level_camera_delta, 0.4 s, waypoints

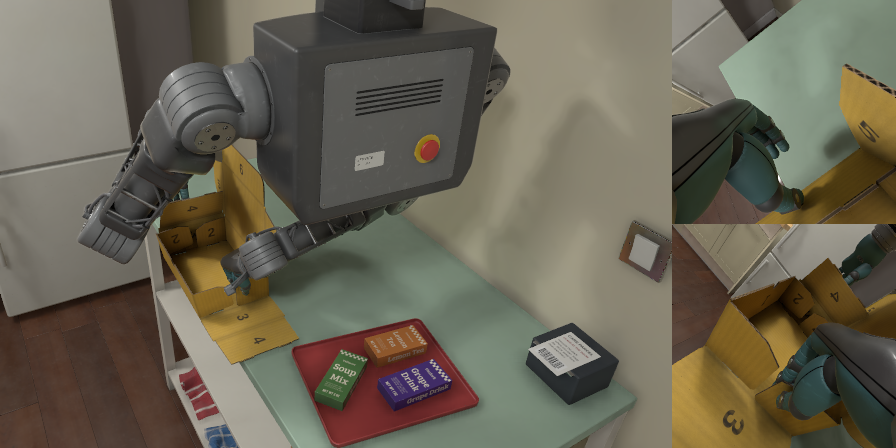R -170 819 1013, 8 97 25, -65 -14 75, 0, tips 10 40 123, 21 53 126, 5 52 123, -13 49 122. L -338 748 1252, 23 92 -31, 38 -38 -84, 47, tips 15 -16 124, 21 -79 126, 4 -78 125, -12 -79 121. Base. Camera 865, 2 53 85, 100 -5 0

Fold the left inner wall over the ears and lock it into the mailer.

R506514501499500500500t510533483i498476489m500493497r501492497 L522522462487495493502t500502500i500500500m500500500r500500500 B500500500
